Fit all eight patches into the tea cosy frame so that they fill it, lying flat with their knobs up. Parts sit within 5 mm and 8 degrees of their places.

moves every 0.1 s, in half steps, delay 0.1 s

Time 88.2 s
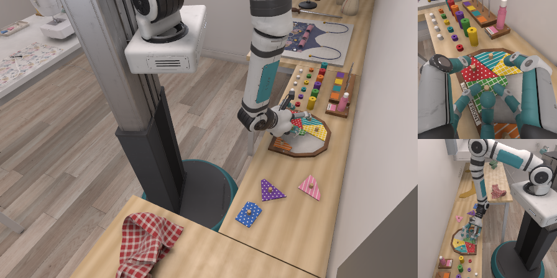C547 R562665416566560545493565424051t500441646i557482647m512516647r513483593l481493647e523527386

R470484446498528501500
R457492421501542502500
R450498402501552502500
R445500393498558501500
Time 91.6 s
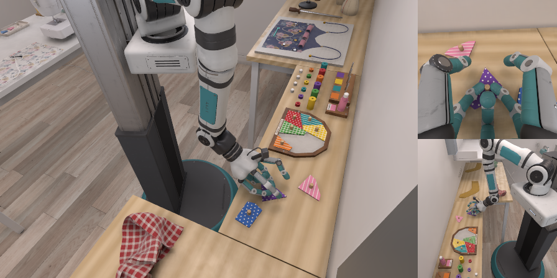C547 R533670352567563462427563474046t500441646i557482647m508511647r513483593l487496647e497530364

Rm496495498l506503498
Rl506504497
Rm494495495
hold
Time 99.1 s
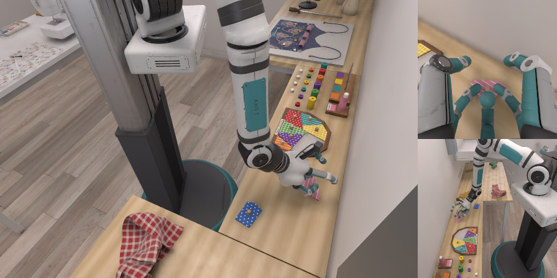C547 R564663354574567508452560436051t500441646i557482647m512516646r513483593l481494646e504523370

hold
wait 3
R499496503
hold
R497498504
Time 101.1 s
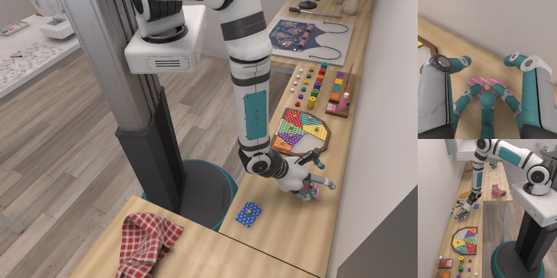C547 R565670354574567508452560436051t500441646i557482647m512516646r513483593l481494646e505529369

hold
Rm497496500l504501500
Rl503501500
hold
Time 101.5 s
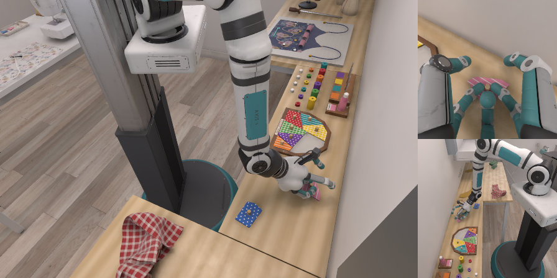C547 R565670354574567508452560436047t500441646i557482647m509511647r513483593l487495647e505529369

Rm498498499
Rm497497498l503502499
Rm496497498l505502498
Rm495496497l505503498
Rm494496497l506504497
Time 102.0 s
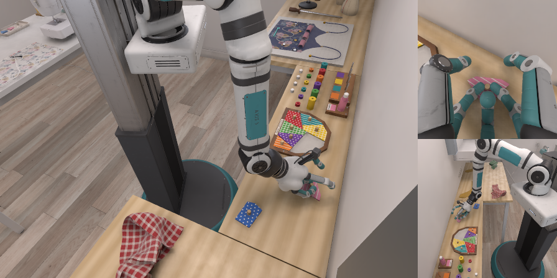C547 R565670354574567508452560436046t500441646i557482647m508510647r513483593l488496647e505529369

Rl506504497
R498496501
R498490501
R498480501
R497470504499502498500
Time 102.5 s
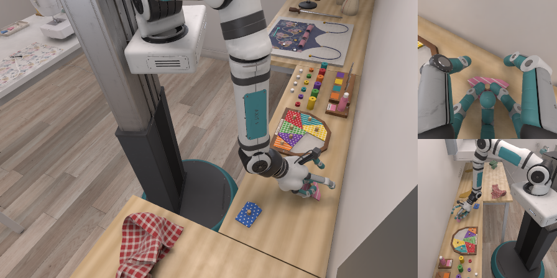C547 R565669354574567508452560436046t500441646i557482647m507511647r513483593l488496647e505528369

R499466507499506498500
R500468518502514499500
R502474526502524499500
R502486535500534500500
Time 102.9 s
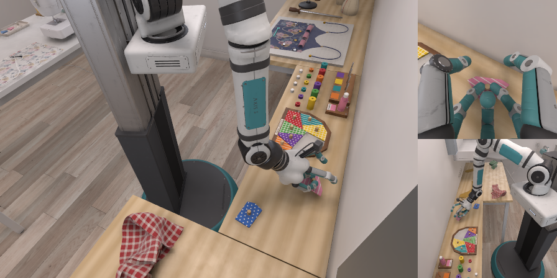C547 R565663355574567504449560439046t500441646i557482647m507511647r513483593l488496647e505522372

R503494546500542500500
R503498550500546500500
R504500547498548501500
R504498547498550501500
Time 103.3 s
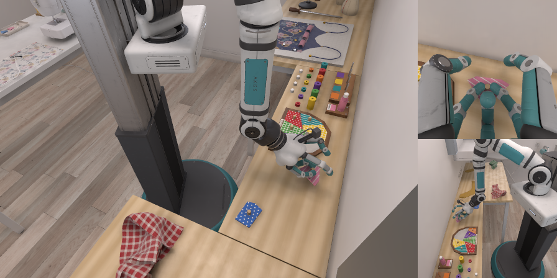C547 R566661364572567482433561457046t500441646i557482647m507511647r513483593l488496647e514518381

R505498549498552501500
R505498549498554501500
R505498549500554500500
R505498549499552498500
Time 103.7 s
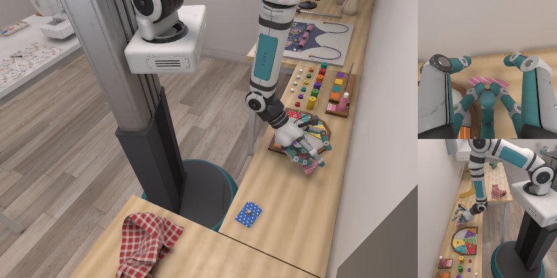C547 R567661373560567456421560485046t500441646i557482647m507511647r513483593l488496647e528517401

R507498548497552499500
R508498547500552500500
R510498546500550500500
R509498545500548500500
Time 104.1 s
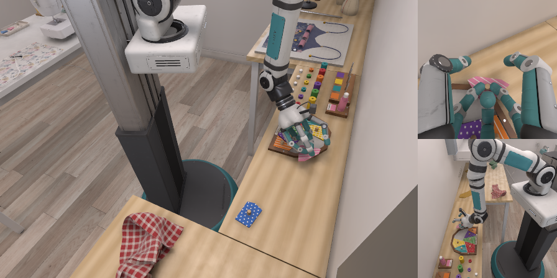C547 R567661384539567436422560515046t500441646i557482647m507511647r513483593l488496647e536518424

R508500543500548500500
R507504535500540500500
R503508528500532500500
R501514515500520500500
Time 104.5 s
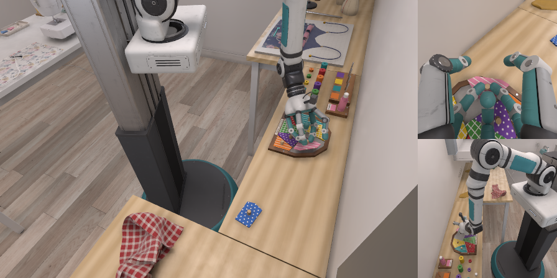C547 R569661393516566427431560540046t500441646i557482647m507511647r513483593l488496647e539520438

R498518505502510499500
R497516499
R499510498500500500500
hold
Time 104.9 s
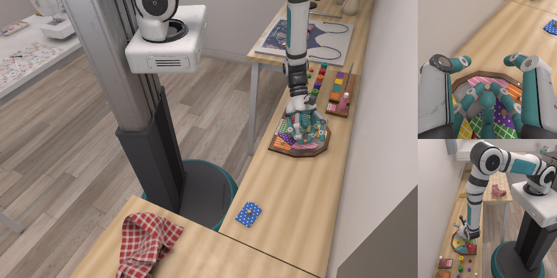C547 R569665395508567426436560547046t500441646i557482647m507511647r513483593l488496647e540524441

hold
hold
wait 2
R497500495
hold
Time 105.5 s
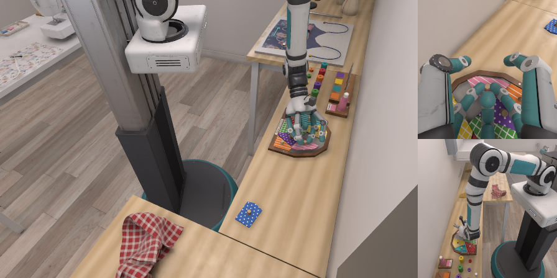C547 R569666395508567426435560547046t500441646i557482647m507511647r513483593l488496647e541525441

hold
hold
R496500497
R495500496500498500500
R497502495
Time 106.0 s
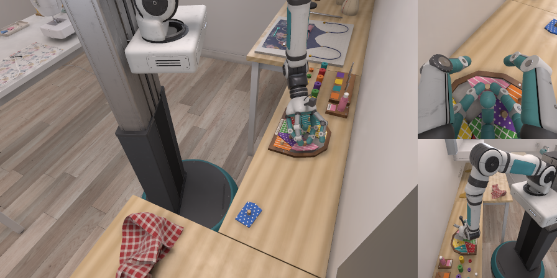C547 R569666395509567426435560547046t500441646i557482647m507511647r513483593l488496647e541525440

R498502496
R497504499
R497504499
R499504498
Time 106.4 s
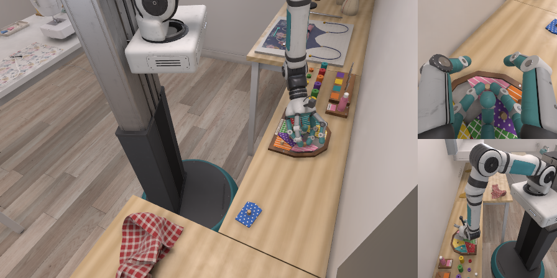C547 R569667394509567426435560546046t500441646i557482647m507511647r513483593l488496647e541526440

R498504496
R495504496
R493502495
R492502493
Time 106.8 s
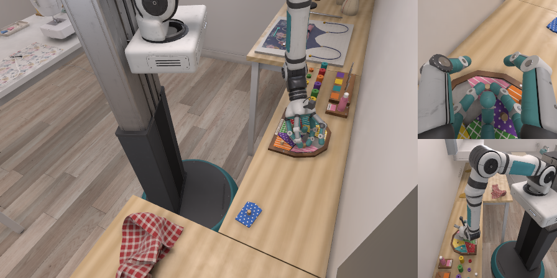C547 R569668394509567426435560546046t500441646i557482647m507511647r513483593l488496647e542527440

R492500493
hold
hold
Rm504505500l494498500
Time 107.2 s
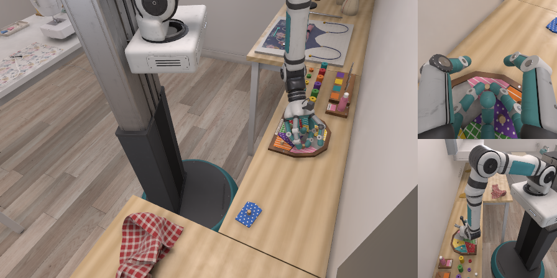C547 R568668393509567426435560546046t500441646i557482647m507510647r513483593l488496648e542527439

hold
hold
Rm504505500l494498500
Rm502503500l497499500
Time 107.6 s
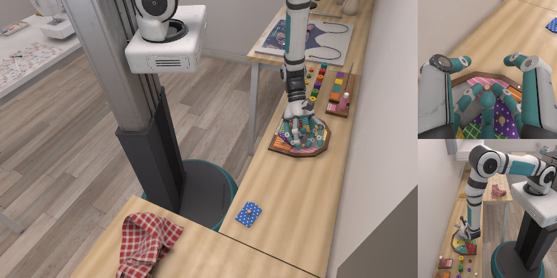C547 R567668393509567426435560546049t500441646i557482647m510515647r513483593l483494647e542527439

Rm501501500
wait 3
R499492498
R499486498l500500499
R495478496500498500500
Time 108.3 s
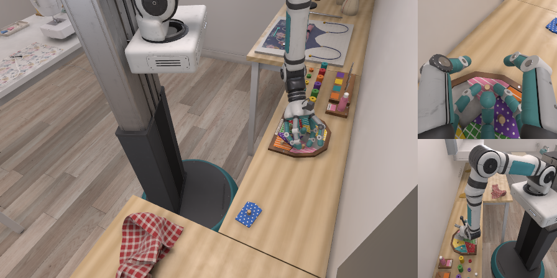C547 R568668393509567426435560546051t500441646i557482647m512516647r513483593l481494647e541526439

R492474493500494500500
R482480482500486500500
R474486471500478500500
R463492458500472500500
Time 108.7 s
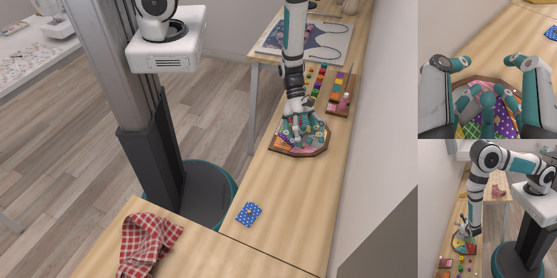C547 R566663391513567426432560543051t500441646i557482647m512516647r513483593l481494646e540522437

R454496449500464500500
R448500446500460500500
R448500446502458499500
R448500446502458499500
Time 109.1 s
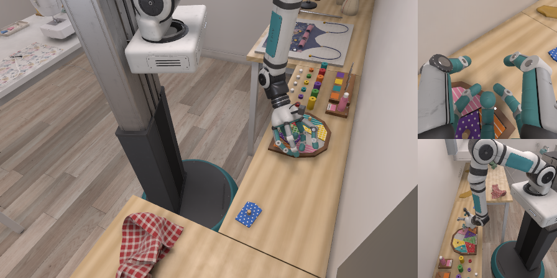C547 R557662381531567432424560524051t500441646i557482647m512516647r513483593l481494646e537519424

R449500445502458499500
R450500447500460500500
R454500449499460498500
R456498453501462497500
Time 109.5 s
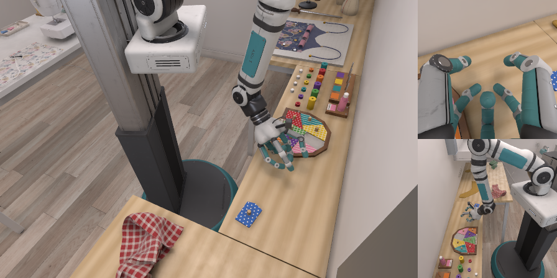C547 R547663370550567445420559500051t500441646i557482647m512516647r513483593l481494646e527520397

R458498452502462499500
R457498450500462500500
R452498446499460498500
R451498444501456497500
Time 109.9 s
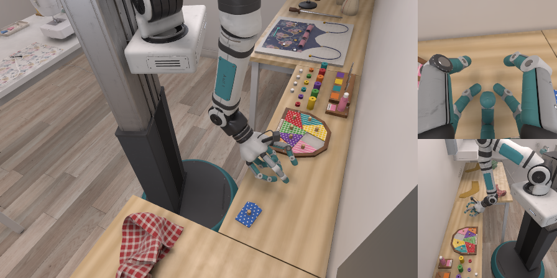C547 R538663359563567461423560478051t500441646i557482647m512516647r513483593l481494646e505520373

R451498444502456499500
R451498444500458500500
R452498446500458500500
R453498448500458500500
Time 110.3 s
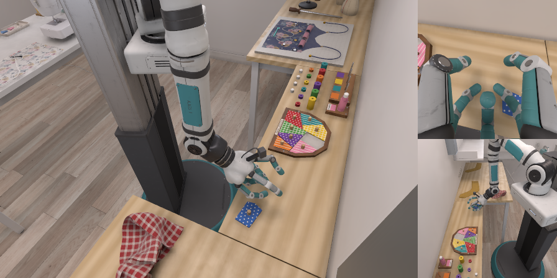C547 R527663347573566483435560454051t500441646i557482647m512516647r513483593l481494646e480519361

R456498448500460500500
R460500453501464502500
R468502464501470502500
R477502478500480500500
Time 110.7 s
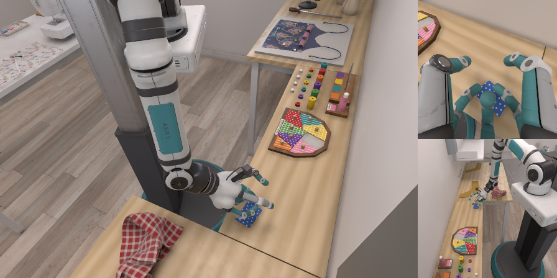C547 R517663336574567505451560437051t500441646i557482647m512516647r513483593l481494646e468522357

R488502490500490500500
hold
R501500502
hold
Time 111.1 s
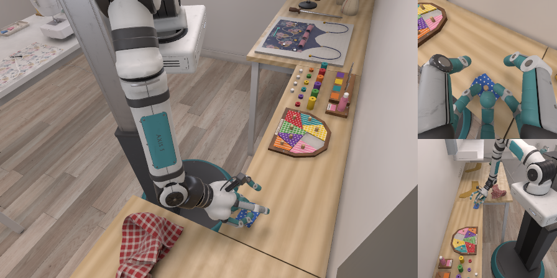C547 R514663333574567513457560433051t500441646i557482647m512516647r513483593l481494646e465525356

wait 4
R503498505
hold
R500498504
hold
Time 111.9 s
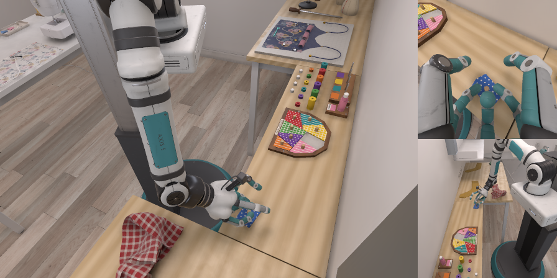C547 R515663333573567513457560433051t500441646i557482647m512516647r513483593l481494646e466525356

hold
R501500502
R501508502500498500500
R502518504
R502522504
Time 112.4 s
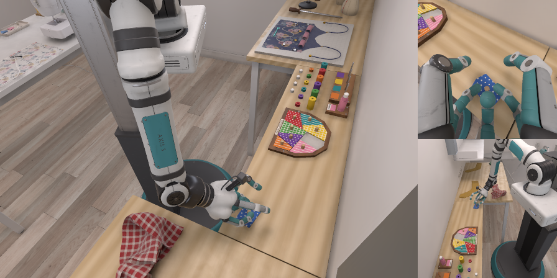C547 R515664333573567513457560433051t500441646i557482647m512516647r513483593l481494646e466526356

R499522503
R498516501
R499510503
hold
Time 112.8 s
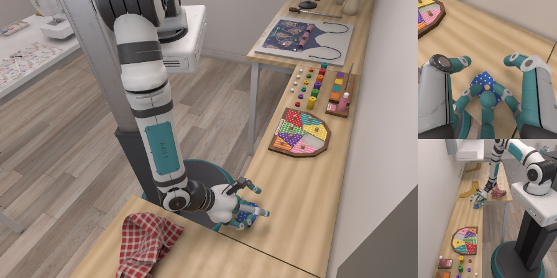C547 R515669333573567513457561433051t500441646i557482647m512516647r513483593l481494646e466530354

R501500502
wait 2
Rm497495500l506502500
hold
Rm497495500
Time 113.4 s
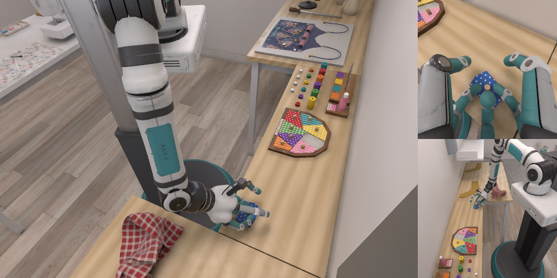C547 R515670334573567513457560433050t500441646i557482647m511516647r513483593l481494646e466531354

Rm497496499l505502500
Rl503501500
hold
Rm498498499l503501499
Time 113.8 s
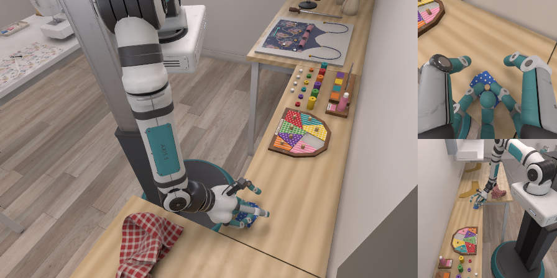C547 R515670334573567513457560433046t500441646i557482647m508511647r513483593l487496647e466531354

Rm497497499l504502499
Rm496496499l505502499
Rm495496498l505503498
Rm494495497l506503497
Rm494495496
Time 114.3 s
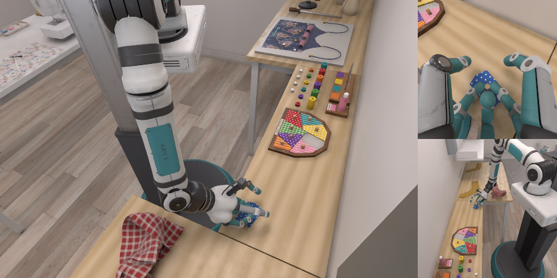C547 R515670334573567513457560433046t500441646i557482647m508510648r513483593l488496648e466531354

hold
R499490503
R499480503
R502472504498502501500
R506466508498506501500
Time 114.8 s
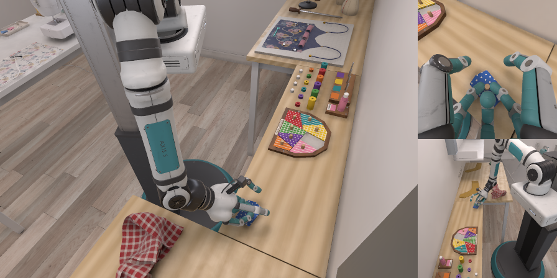C547 R515667334573567513457560433045t500441646i557482647m507510647r513483593l488496648e466529355

R517468520500512500500
R528476533500520500500
R539486545500530500500
R548494554500536500500
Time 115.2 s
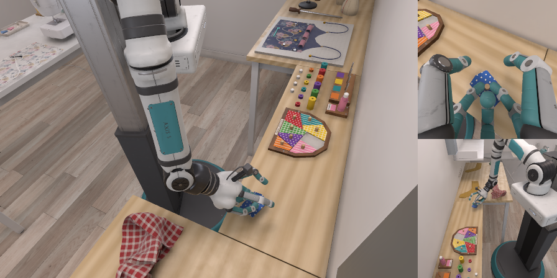C547 R520661338574567504449560438045t500441646i557482647m507510647r513483593l488496648e469521358

R550498558500538500500
R550500558499538498500
R550498558499538498500
R550498558500538500500
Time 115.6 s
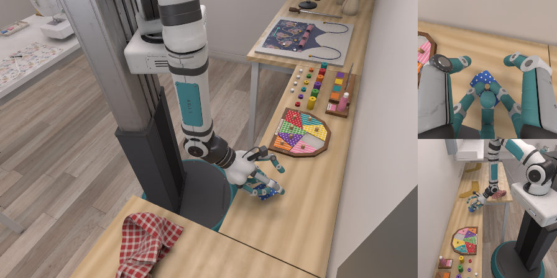C547 R531661350572567483434560455045t500441646i557482647m507510647r513483593l488496648e482518363

R550498558500540500500
R549500556500540500500
R548500554498538501500
R547498552498536501500
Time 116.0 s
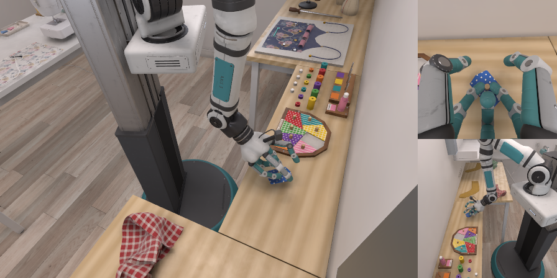C547 R542661362564567463424560477045t500441646i557482647m507510647r513483593l488496648e505518374

R547498552500536500500
R546498551499538498500
R547498552497538499500
R551498555498540501500
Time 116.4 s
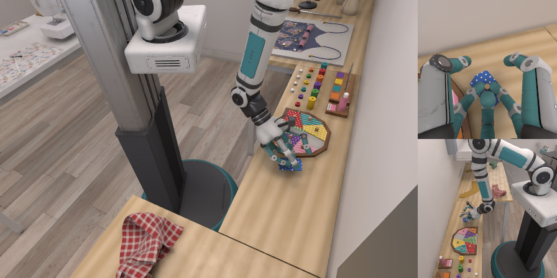C547 R552661373552567447420560498045t500441646i557482647m507510647r513483593l488496648e527518398

R551498557500540500500
R553498556500540500500
R552498554500540500500
R551498552500540500500
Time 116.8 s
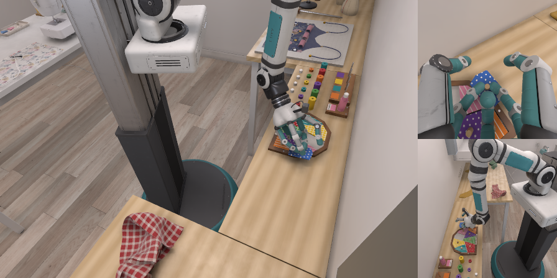C547 R564661385534567434423560521045t500441646i557482647m507510647r513483593l488496648e537518425

R549498551500538500500
R549498551501538502500
R543502545501536502500
R537504537500530500500
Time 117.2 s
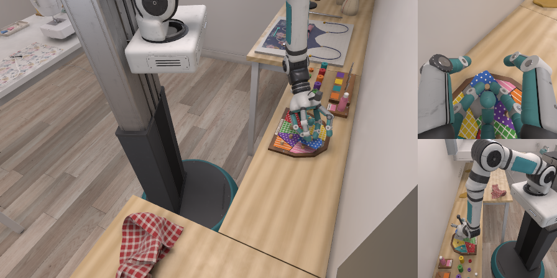C547 R575661397514567427432560542045t500441646i557482647m507510647r513483593l488496648e539520440

R523510524500520500500
R510516511502510499500
R501516502
R499512498
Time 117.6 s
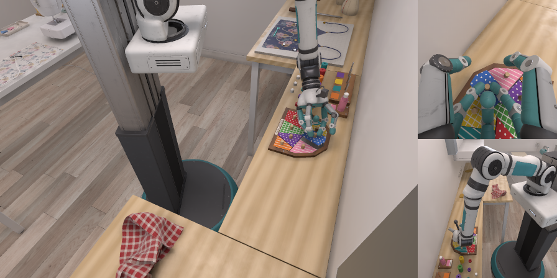C547 R579664402504567426438560551045t500441646i557482647m507510647r513483593l488496648e541526445

R497508499500500500500
hold
hold
hold
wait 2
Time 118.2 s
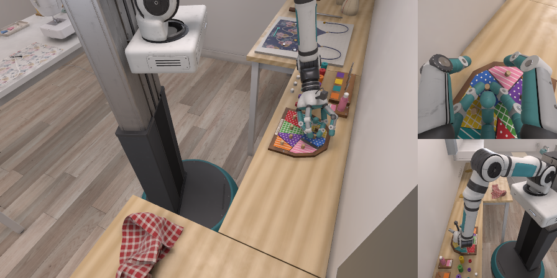C547 R579666402504567426438560551045t500441646i557482647m507510647r513483593l488496648e542528445

R497498495
R496498493
hold
hold
R496502497
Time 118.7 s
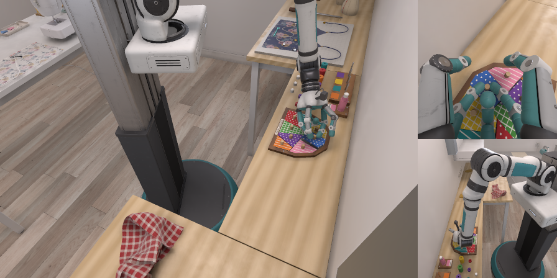C547 R579666401504567426438560551045t500441646i557482647m507510647r513483593l488496648e542528445

R496506497
R496506497
R497504499
R497504499
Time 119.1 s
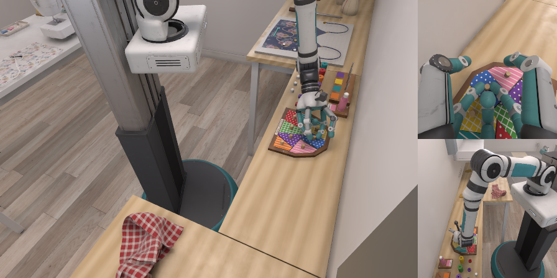C547 R579667401504567426438560551045t500441646i557482647m507510647r513483593l488496648e542529445

R497504499
R498504496
R498504496
hold
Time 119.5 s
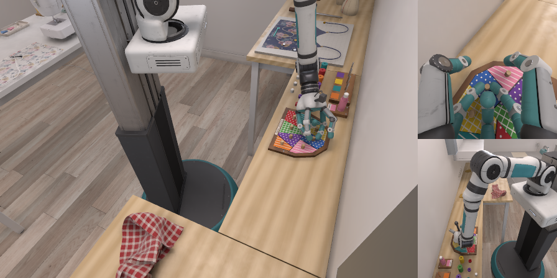C547 R579668401504567426438560551045t500441646i557482647m507510647r513483593l488496648e542530445

hold
hold
Rm503505500l494498500
hold
Rm504505500
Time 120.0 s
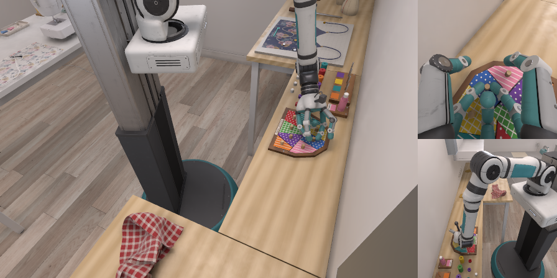C547 R579668401504567426438560551046t500441646i557482647m508511647r513483593l487495647e543530445

Rm504505500l494498500
Rm502503500l497499500
Rl498500499
hold
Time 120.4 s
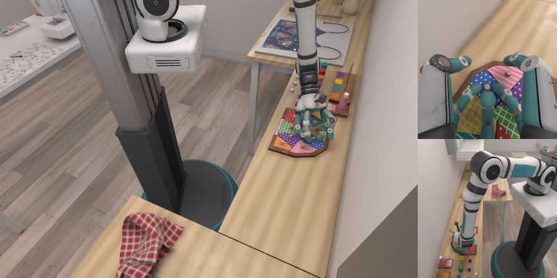C547 R579668401504567426438560551051t500441646i557482647m512516647r513483593l481493647e543530445

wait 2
R498478496
R498454496
R495426498499498498500
R488402499497494499500
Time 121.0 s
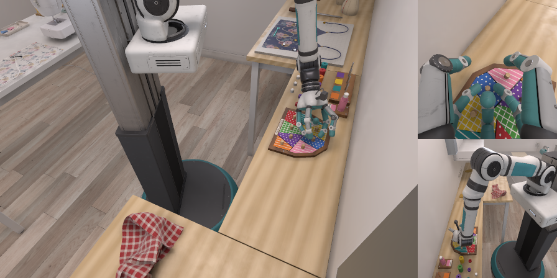C547 R579664401504567426438560551051t500441646i557482647m512516647r513483593l481493646e541526445

R475386499496482500500
R460382500491472500500
R446392500488464499500
R444410500487458497500
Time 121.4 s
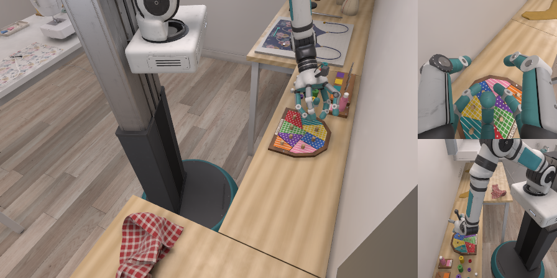C547 R574640401514564425433562540051t500441646i557482647m512516647r513483593l481493646e529504445

R450442499489464497500
R463470499494474496500
R481488498496484497500
R490496498497494499500
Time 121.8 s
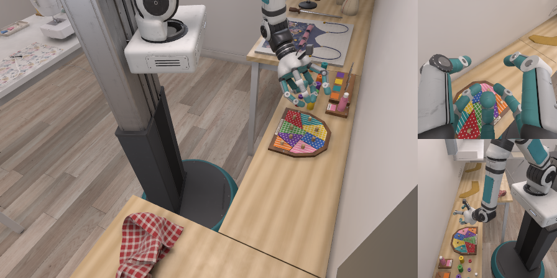C547 R564626402536558427427566516051t500441646i557482647m512516647r513483593l481493646e517491445

hold
R496500497
hold
hold
